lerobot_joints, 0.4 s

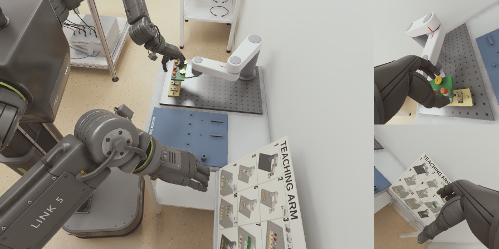R joints 138 80 -120 130 79 -74 50, 442 -300 355, 0 0 -100, 100 0 0, 81, tips 13 -10 103, 18 89 104, 3 90 105, -11 90 102, -24 88 86. L joints 103 60 -124 135 39 -76 106, 437 229 168, 0 1 -100, -95 -32 0, 46, tips 12 -10 104, 20 -69 105, 5 -69 105, -8 -34 55, -18 -33 50. Torso joints 771. Base. Camera 439 -487 807, 5 57 -82, 100 -5 2
{"right_j1.pos": 138.0, "right_j2.pos": 80.4, "right_j3.pos": -119.5, "right_j4.pos": 129.6, "right_j5.pos": 78.9, "right_j6.pos": -74.4, "right_j7.pos": 50.4, "right_grip.pos": 100, "right_thumb_x.pos": 12.6, "right_thumb_y.pos": -10.4, "right_thumb_z.pos": 103.3, "right_index_x.pos": 17.7, "right_index_y.pos": 89.0, "right_index_z.pos": 104.3, "right_middle_x.pos": 3.3, "right_middle_y.pos": 89.6, "right_middle_z.pos": 105.3, "right_ring_x.pos": -10.5, "right_ring_y.pos": 89.9, "right_ring_z.pos": 102.2, "right_little_x.pos": -23.7, "right_little_y.pos": 87.8, "right_little_z.pos": 85.8, "left_j1.pos": 102.7, "left_j2.pos": 60.0, "left_j3.pos": -123.9, "left_j4.pos": 135.2, "left_j5.pos": 39.4, "left_j6.pos": -76.4, "left_j7.pos": 105.6, "left_grip.pos": 57, "left_thumb_x.pos": 12.4, "left_thumb_y.pos": -10.2, "left_thumb_z.pos": 104.5, "left_index_x.pos": 19.8, "left_index_y.pos": -68.9, "left_index_z.pos": 105.3, "left_middle_x.pos": 5.1, "left_middle_y.pos": -69.2, "left_middle_z.pos": 105.1, "left_ring_x.pos": -8.0, "left_ring_y.pos": -33.9, "left_ring_z.pos": 55.4, "left_little_x.pos": -18.2, "left_little_y.pos": -33.1, "left_little_z.pos": 49.8, "t1.pos": 770.7, "forward.pos": 0.0, "left.pos": 0.0, "turn_left.pos": 0.0}

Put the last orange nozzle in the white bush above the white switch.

{"right_j1.pos": 138.0, "right_j2.pos": 80.4, "right_j3.pos": -119.5, "right_j4.pos": 129.7, "right_j5.pos": 78.9, "right_j6.pos": -74.4, "right_j7.pos": 50.4, "right_grip.pos": 100, "right_thumb_x.pos": 12.5, "right_thumb_y.pos": -10.3, "right_thumb_z.pos": 103.3, "right_index_x.pos": 17.8, "right_index_y.pos": 89.0, "right_index_z.pos": 104.3, "right_middle_x.pos": 3.3, "right_middle_y.pos": 89.6, "right_middle_z.pos": 105.3, "right_ring_x.pos": -10.6, "right_ring_y.pos": 89.9, "right_ring_z.pos": 102.2, "right_little_x.pos": -23.7, "right_little_y.pos": 87.8, "right_little_z.pos": 85.8, "left_j1.pos": 106.6, "left_j2.pos": 50.6, "left_j3.pos": -119.4, "left_j4.pos": 139.1, "left_j5.pos": 45.4, "left_j6.pos": -70.9, "left_j7.pos": 95.4, "left_grip.pos": 62, "left_thumb_x.pos": 12.5, "left_thumb_y.pos": -8.6, "left_thumb_z.pos": 104.4, "left_index_x.pos": 19.8, "left_index_y.pos": -70.0, "left_index_z.pos": 105.3, "left_middle_x.pos": 5.0, "left_middle_y.pos": -70.2, "left_middle_z.pos": 105.0, "left_ring_x.pos": -8.0, "left_ring_y.pos": -34.0, "left_ring_z.pos": 55.2, "left_little_x.pos": -17.8, "left_little_y.pos": -33.2, "left_little_z.pos": 49.2, "t1.pos": 770.5, "forward.pos": 0.0, "left.pos": 0.0, "turn_left.pos": 0.0}
